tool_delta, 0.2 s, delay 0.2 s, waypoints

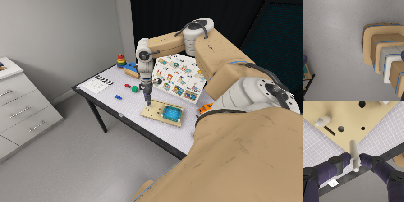R -24 494 489, 0 100 0, 33 0 -94, 7, tips 0 -10 145, 0 13 146. L -521 247 -108, 0 100 0, 64 0 77, 126, tips 0 75 146, 0 -74 147. Base. Head -50 45. Camera 1382, 0 71 71, 100 0 0

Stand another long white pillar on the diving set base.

R500500500500500501493t500530480i500455467 L499501499500500500500 B506502506 E501500
